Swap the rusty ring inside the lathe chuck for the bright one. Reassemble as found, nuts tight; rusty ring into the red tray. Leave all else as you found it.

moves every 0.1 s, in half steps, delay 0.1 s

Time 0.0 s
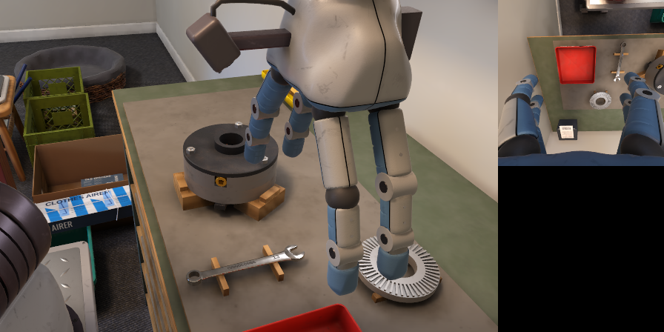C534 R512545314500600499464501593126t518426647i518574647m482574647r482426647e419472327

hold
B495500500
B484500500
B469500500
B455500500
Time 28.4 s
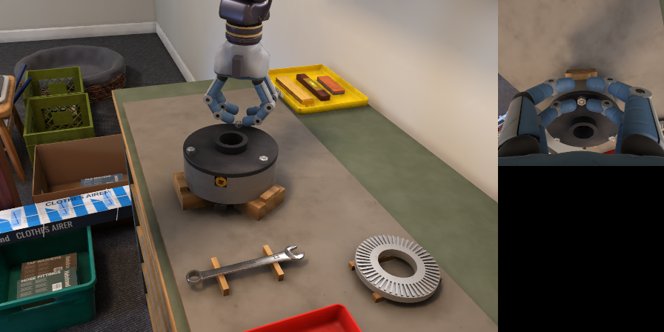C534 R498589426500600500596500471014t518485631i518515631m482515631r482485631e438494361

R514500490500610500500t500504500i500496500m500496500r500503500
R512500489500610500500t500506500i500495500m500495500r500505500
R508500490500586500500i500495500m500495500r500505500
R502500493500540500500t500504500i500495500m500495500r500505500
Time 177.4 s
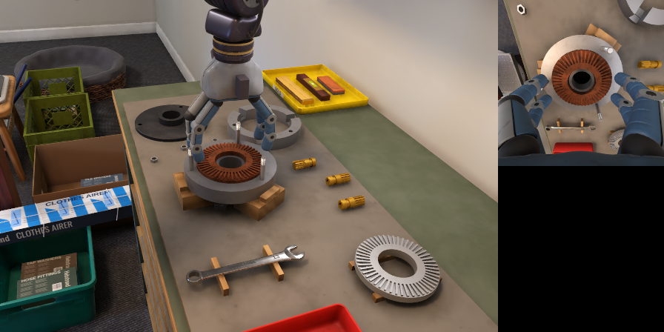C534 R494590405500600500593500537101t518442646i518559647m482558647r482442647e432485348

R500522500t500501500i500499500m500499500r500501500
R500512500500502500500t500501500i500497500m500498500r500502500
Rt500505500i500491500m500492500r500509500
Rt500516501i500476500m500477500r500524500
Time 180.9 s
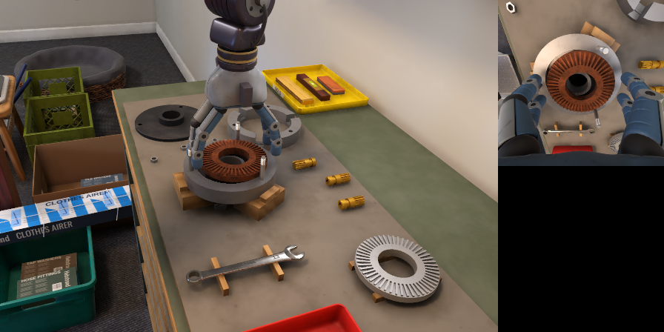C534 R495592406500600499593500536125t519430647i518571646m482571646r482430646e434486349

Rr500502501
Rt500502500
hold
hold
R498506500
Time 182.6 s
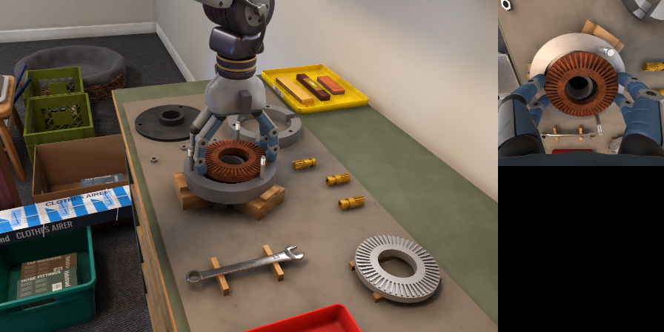C534 R495595406500600500593500537104t519440647i518561647m482561647r482440647e435487350

Rt499524501
Ri500461499m500461499
hold
R500498500
R500490500
R500478500
R500454500
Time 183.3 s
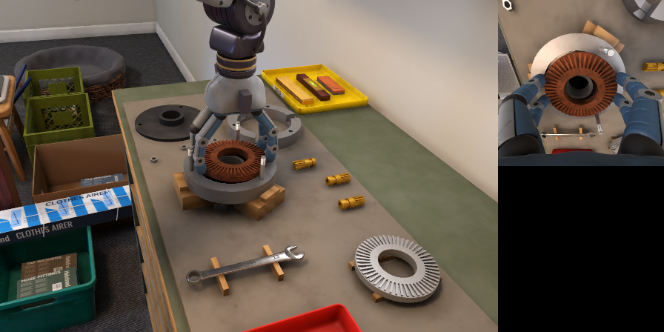C534 R495594406500600500593500537103t519440648i518559647m482560647r482440647e435487350

R502436500
R502426493500498500500
R503432487500496500500
R505448478500494500500
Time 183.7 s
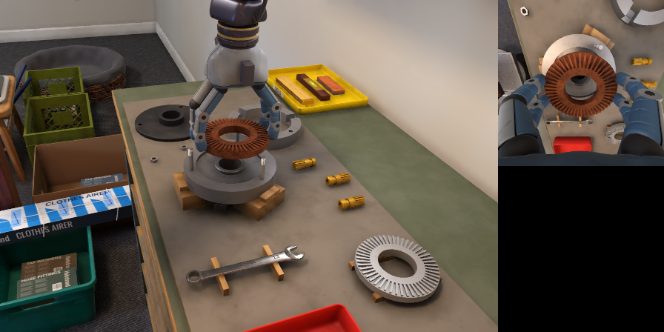C534 R495582405500600500593500538103t519440648i518559647m482560647r482440647e432484346

R509464469500492500500
R513480452500490500500
R517490434500486500500
R523500414500480500500r500542499
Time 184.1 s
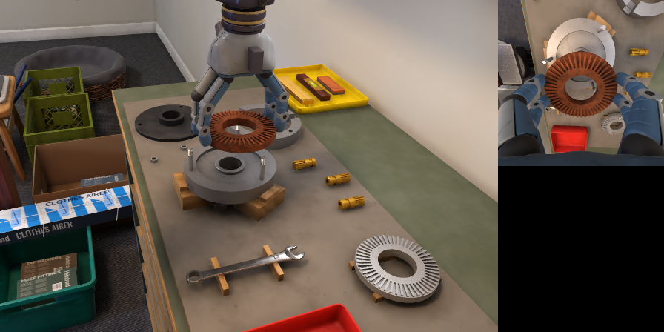C534 R498576396500600500590500544103t519440648i518559647m482560647r482440647e429482341

R527506399500476500500
R531508388500474500500
R531508381500472500500
R531508381500472500500
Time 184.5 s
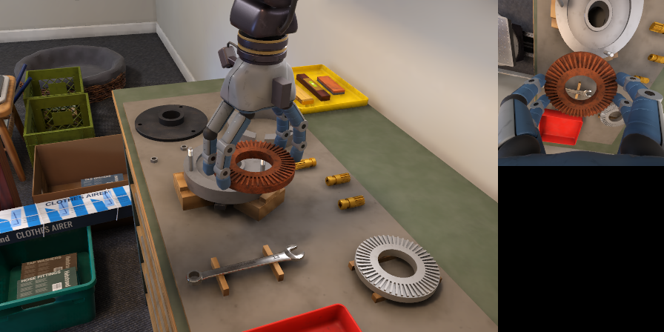C534 R504578373500600500580500560103t519440648i518559647m482560647r482440647e429479332

R531508381498472500500
R533508381498472499500
R533510381500472498500
R531508381500474500500
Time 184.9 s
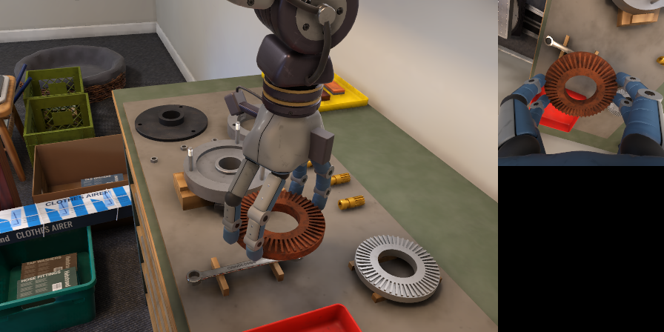C534 R511581347500600500565500576103t519440648i518559647m482560647r482440647e430478323

R530508384498474500500
R529508396498474500500
R526506410498478499500
R520510429500484498500
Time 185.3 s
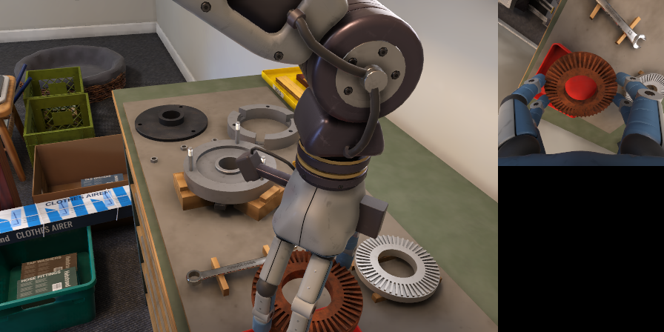C534 R517584323499600500549500587103t519440648i518559647m482560647r482440647e434479316

R514518447500488500500
R510530465498492500500
R507536476498494499500
R503534487
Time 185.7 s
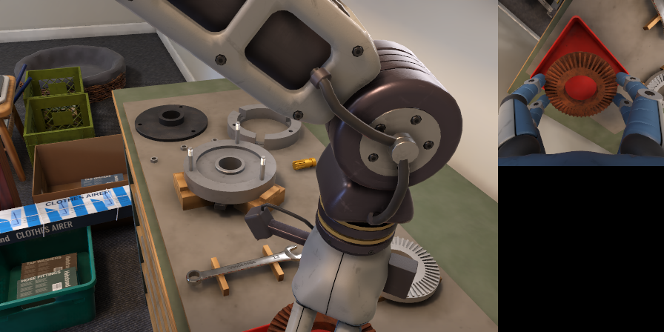C534 R520590312500600500541500591103t519440648i518559647m482560647r482440647e438481312

R501524496
R500510500500500500500
hold
hold
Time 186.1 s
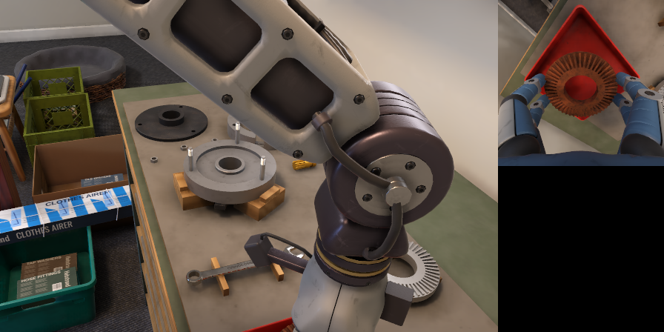C534 R521595311500600500540500591103t519440648i518559647m482560647r482440647e441482311

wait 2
R495506505500508500500
R490518509500514500500
R492534508500510500500
R495544503500506500500
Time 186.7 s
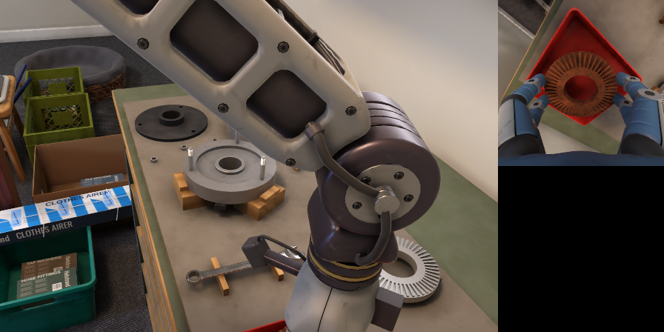C534 R519599312500600500546500589103t519440648i518559647m482560647r482440647e442482312

R499542502
R498530500
R500512500
R500500500
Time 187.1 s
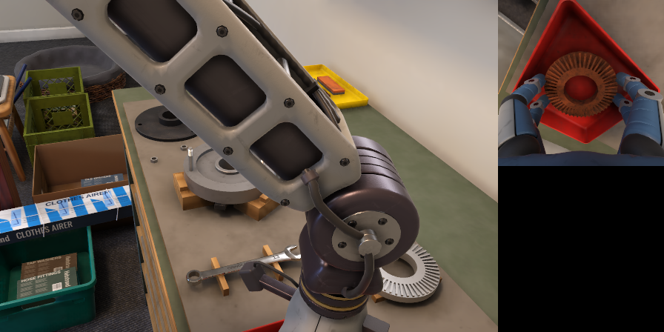C534 R519608313500600500548500588103t519440648i518559647m482560647r482440647e446485312

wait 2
R500500500t500512502i500480502m500480502r500522502
Rt500499500i500500501m500500501r500500501
R500500500502498500500i500501500m500501500r500499500
hold
Rt500499500i500500499m500500499r500500501
